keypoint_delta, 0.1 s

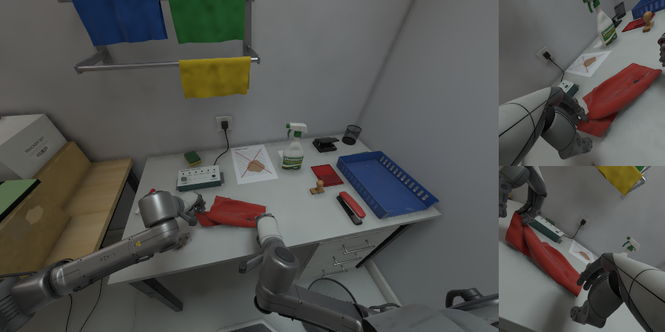R 43 623 315, -2 95 32, -6 -32 95, 40, tips 14 23 134, 25 79 136, 6 79 135, -11 79 132. L -193 599 366, 0 100 -1, -21 -1 -98, 30, tips 15 -27 134, 25 -74 135, 7 -74 135, -11 -74 131. Base. Head -11 43. Camera 1412, 0 68 73, 100 0 0

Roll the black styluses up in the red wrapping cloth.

R496500490499502502498496509t500500500 L495498496498500496501500505t500500500i500500500m500500500r500500500 B500500500
